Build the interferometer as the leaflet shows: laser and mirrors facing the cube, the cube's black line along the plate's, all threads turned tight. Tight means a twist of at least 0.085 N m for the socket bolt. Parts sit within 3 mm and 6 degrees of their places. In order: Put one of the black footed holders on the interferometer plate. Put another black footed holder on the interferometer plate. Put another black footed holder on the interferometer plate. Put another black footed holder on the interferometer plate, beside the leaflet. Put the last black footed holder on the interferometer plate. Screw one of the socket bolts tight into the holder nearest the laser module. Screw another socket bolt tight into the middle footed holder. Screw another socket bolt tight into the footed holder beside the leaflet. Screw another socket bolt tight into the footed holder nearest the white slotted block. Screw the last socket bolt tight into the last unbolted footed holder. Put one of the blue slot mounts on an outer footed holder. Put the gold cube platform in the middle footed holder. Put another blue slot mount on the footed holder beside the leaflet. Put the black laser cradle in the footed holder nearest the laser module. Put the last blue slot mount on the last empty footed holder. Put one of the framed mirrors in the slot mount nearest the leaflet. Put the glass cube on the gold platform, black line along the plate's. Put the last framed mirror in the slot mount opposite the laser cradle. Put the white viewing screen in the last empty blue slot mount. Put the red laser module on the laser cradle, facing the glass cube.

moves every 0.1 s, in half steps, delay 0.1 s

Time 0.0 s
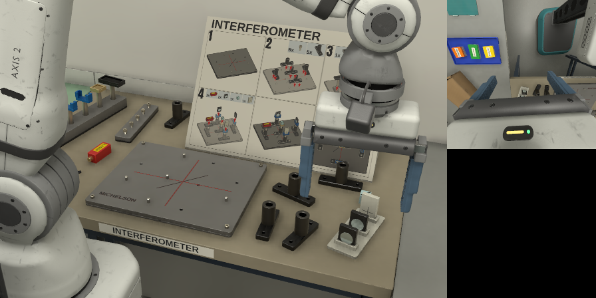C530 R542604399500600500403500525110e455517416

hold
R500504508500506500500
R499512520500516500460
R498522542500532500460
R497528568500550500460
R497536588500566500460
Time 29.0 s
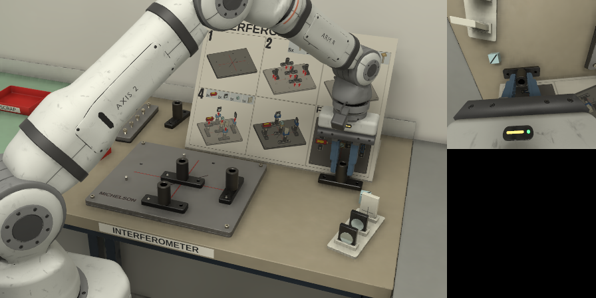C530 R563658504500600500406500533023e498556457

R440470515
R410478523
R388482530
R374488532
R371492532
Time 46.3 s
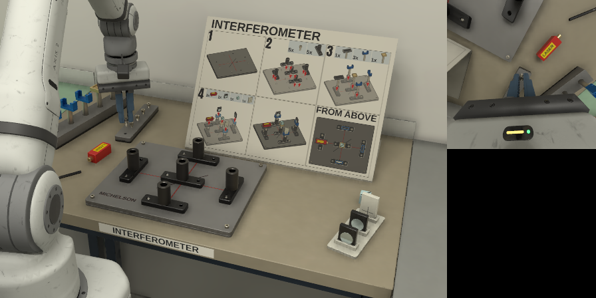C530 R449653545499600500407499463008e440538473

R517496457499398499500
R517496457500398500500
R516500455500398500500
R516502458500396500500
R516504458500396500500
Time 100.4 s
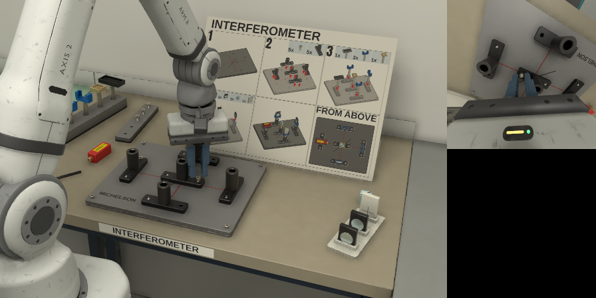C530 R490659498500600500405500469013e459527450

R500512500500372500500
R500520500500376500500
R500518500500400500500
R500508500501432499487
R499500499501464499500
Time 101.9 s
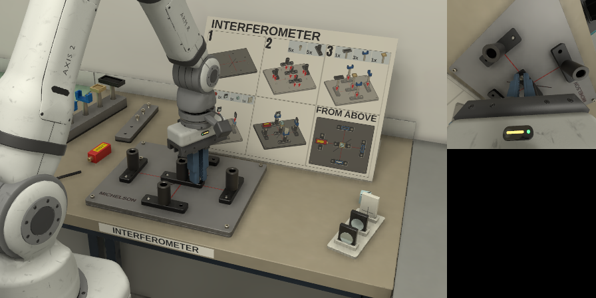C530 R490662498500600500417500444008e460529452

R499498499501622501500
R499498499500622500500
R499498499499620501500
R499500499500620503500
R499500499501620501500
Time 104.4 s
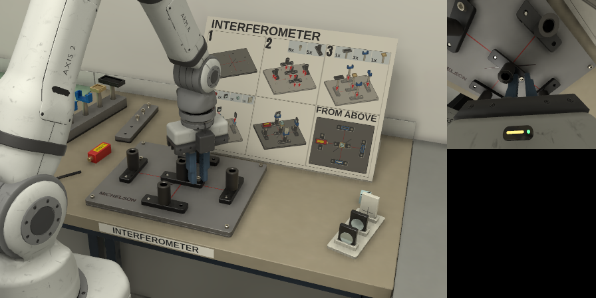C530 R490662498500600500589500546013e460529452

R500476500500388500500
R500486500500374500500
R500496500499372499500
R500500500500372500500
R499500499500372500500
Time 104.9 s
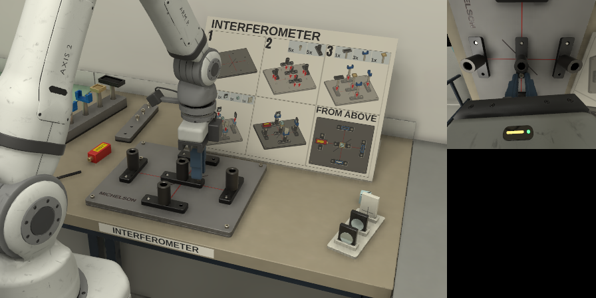C530 R490659498500600500512500599013e459527450

R500500500500372500500
R500500500500372500500
R500500500500372500500
R501500499500372500500
R500498500500372500500
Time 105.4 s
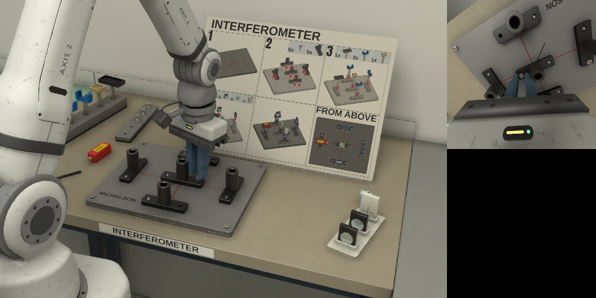C530 R490659498500600500416500555013e459527450

R500498500500372500500
R500500500501372499500
R500500500501372499500
R500500500499372499500
R500500500499372499500
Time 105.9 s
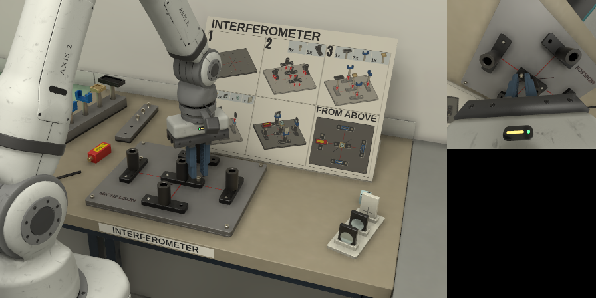C530 R490659498500600500414500449013e459527450

R500500500500372500500
R500506500500372500500
R500518500500372500500
R500522500500388500500
R500512500500418500500
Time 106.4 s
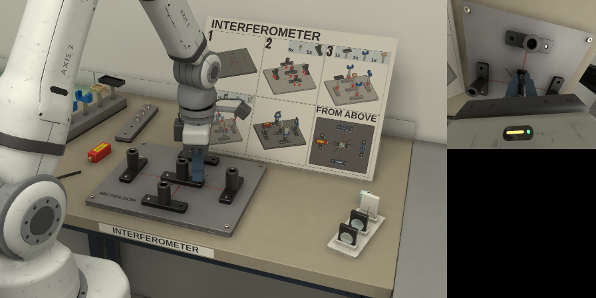C530 R490661498500600500507500400013e459528451

R500502500501452499487
hold
R500500500500496500500
hold
R500500500500526500500
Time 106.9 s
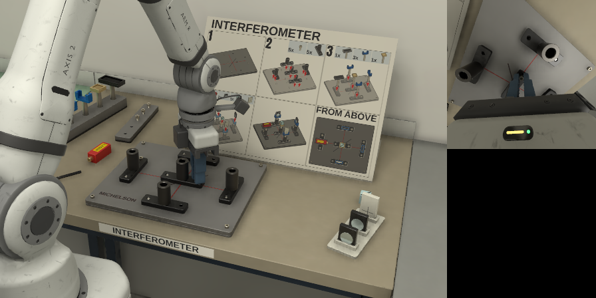C530 R490662498500600500536500407009e460529452

R500500500500570500500
R500500500500604500500
R500500500500618500500
R500500500500620500500
R500500500500620500500
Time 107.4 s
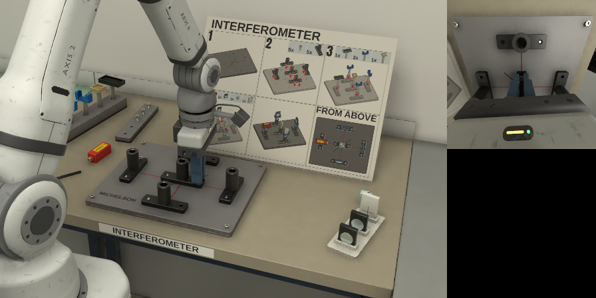C530 R490662498500600500466500406009e460529452

R500500500501620501500
R500500500501622501500
R500498500500622500500
R500498500500620500500
R500498500500620500500
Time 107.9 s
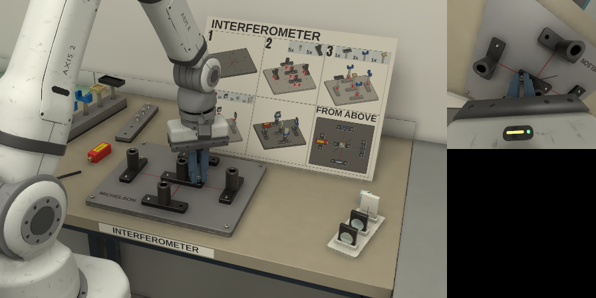C530 R490662498500600500401500483009e460529452

R500498500500620500500
R500498500500622500500
R500500500500622500500
R500500500501620501500
R500500500501620501500
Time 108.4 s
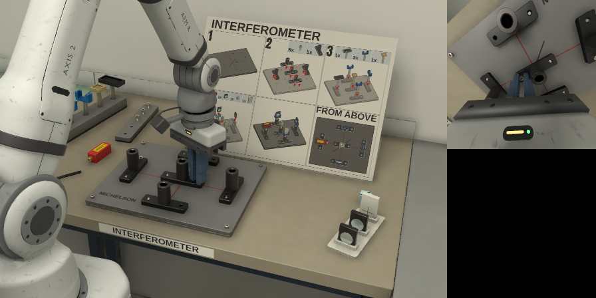C530 R490662498500600499436500577009e460529452

R500500500500620500500
R500500500500620500500
R500500500500620500500
R500500500500622500500
R500500500500622500500
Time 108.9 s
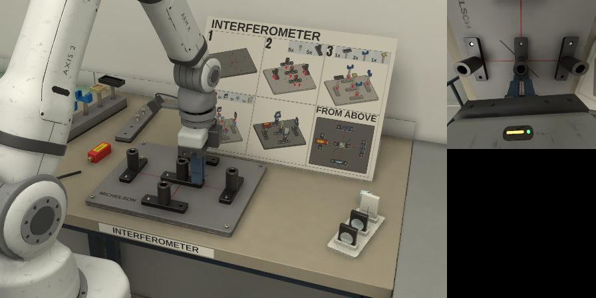C530 R490662498500600500534500594008e460529452

R500500500500620500500
R500500500500594500500
R500500500500552500500
hold
hold
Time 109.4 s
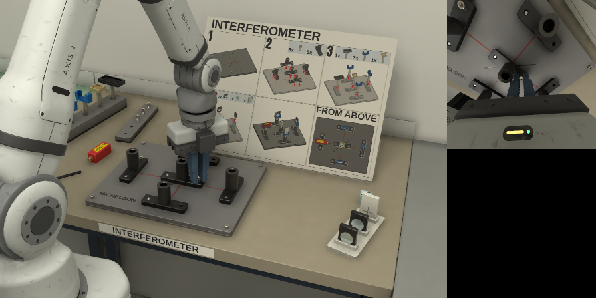C530 R490662498500600500589500545008e460529452

hold
R500500500500500500510
R500500500500500500505
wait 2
R500492500500472500500
R500480500500426500500
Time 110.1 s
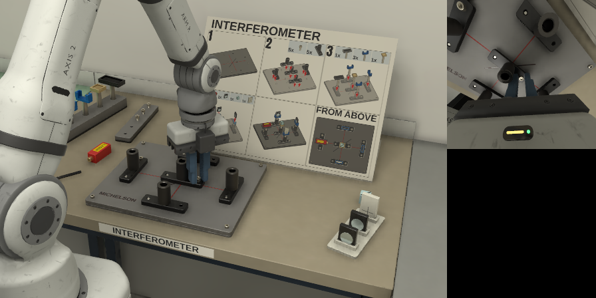C530 R490662498500600500589500545013e460529452

R500476500501388499500
R499486499500374500500
R499496499500372500500
R500500500500372500500
R500500500500372500500
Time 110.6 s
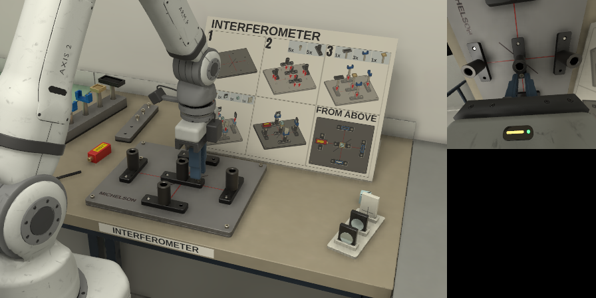C530 R490659498500600500523500597013e459527450

R501500499499372499500
R500500500499372499500
R500500500500372500500
R500500500500372500500
R500500500500372500500
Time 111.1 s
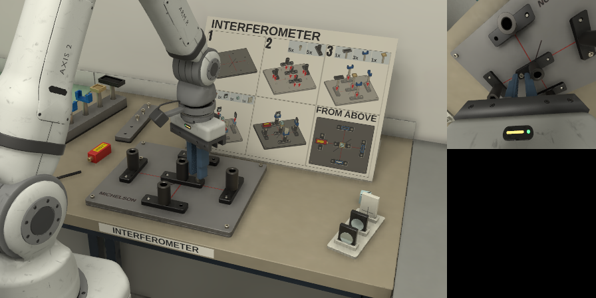C530 R490659498500600500423500564013e459527450

R500500500500372500500
R500498500500372500500
R501500499499372499500
R500500500499372499500
R500500500500372500500
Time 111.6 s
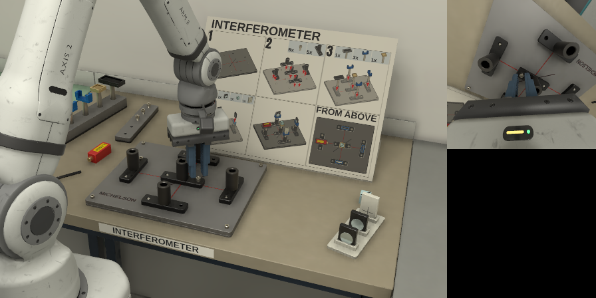C530 R490659498500600500409500459013e459527450

R500500500500372500500
R500506500500372500500
R499516501500370500500
R500520500500386500500
R500512500500414500500
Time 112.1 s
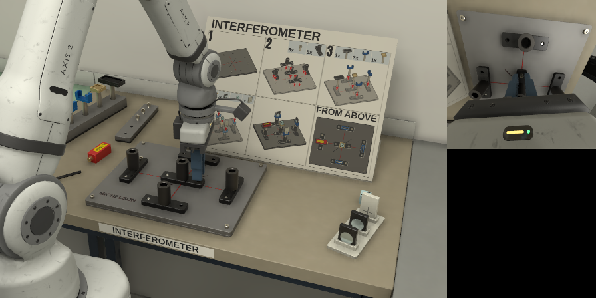C530 R490660498500600500497500400013e459528451

R500504500501448499486
R500500500501476499500
hold
hold
hold
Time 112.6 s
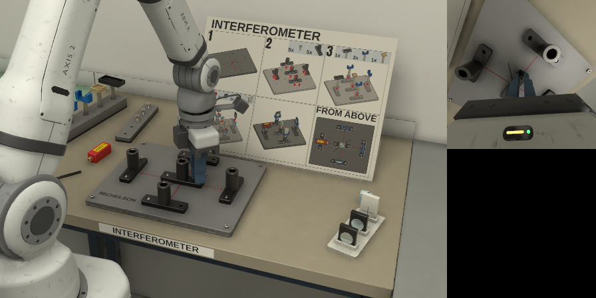C530 R490662498500600500539500408009e460529452

hold
R500498500500526500500
R500498500500570500500
R500498500500606500500
R500498500501620501500
R500498500501620501500
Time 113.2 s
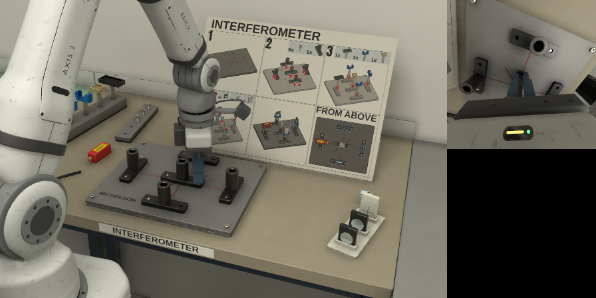C530 R490662498500600500499500400009e460529452

R500498500501620501500
R500498500500622500500
R500498500500622500500
R500498500500622500500
R500498500500622500500
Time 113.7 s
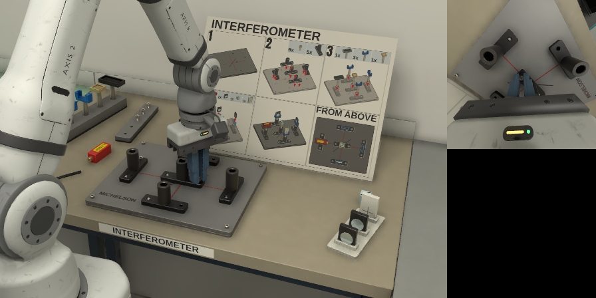C530 R490662498500600500413500452009e460529452

R500498500501622501500
R500498500501620501500
R500498500501620501500
R500498500500622500500
R500498500500622500500
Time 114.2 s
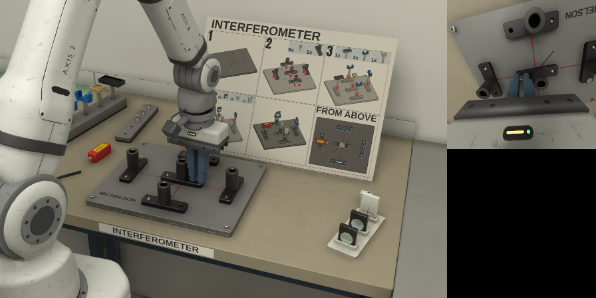C530 R490662498500600500414500552009e460529452

R500498500500622500500
R500498500500622500500
R500498500501622501500
R500498500501622501500
R500498500500620500500
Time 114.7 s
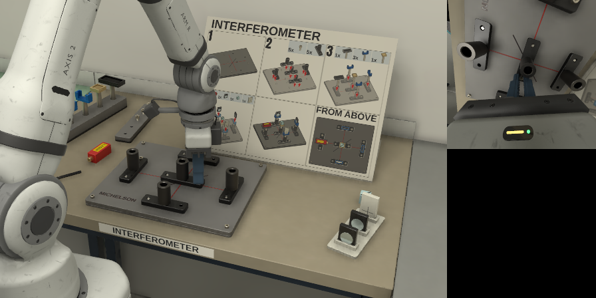C530 R490662498500600500503500600009e460529452

R500498500500620500500
R500498500500622500500
R500498500500598500500
R500498500500552500500
hold
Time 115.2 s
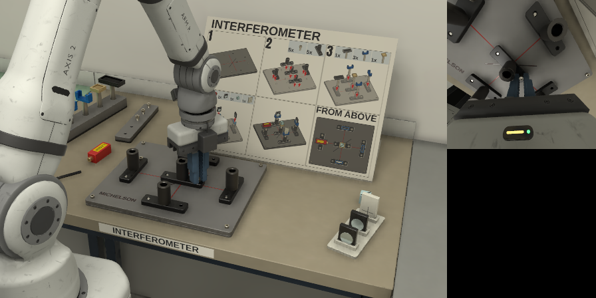C530 R490662498500600500586500551009e460529452

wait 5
R500496500
hold
hold
R500496500501500499510
R500496500501500499505
hold
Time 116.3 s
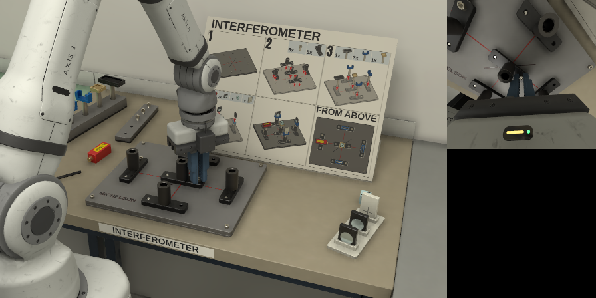C530 R490662498500600500589500545009e460529452

hold
R499494499500476500500
R499482499499432501500
R499478499500396500500
R500486500500382500500
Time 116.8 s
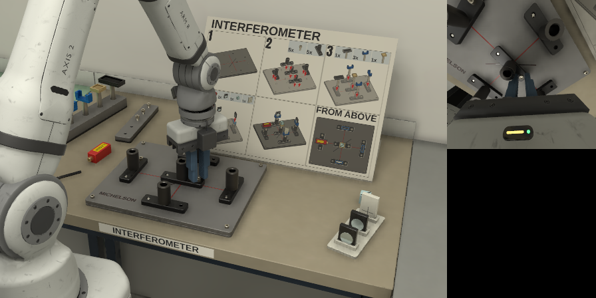C530 R490660498500600500579500562014e459528451

R500496500499380499500
R500500500499378499500
R500500500500378500500
R501500499500380500500
R501500499500380500500
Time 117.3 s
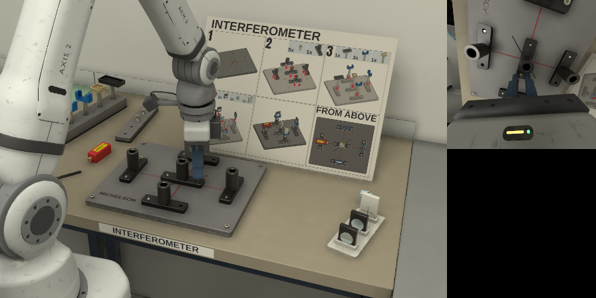C530 R490658498500600500486500599014e458527450

R500500500500380500500
R500500500499380499500
R500500500499380499500
R500500500500380500500
R500498500500380500500
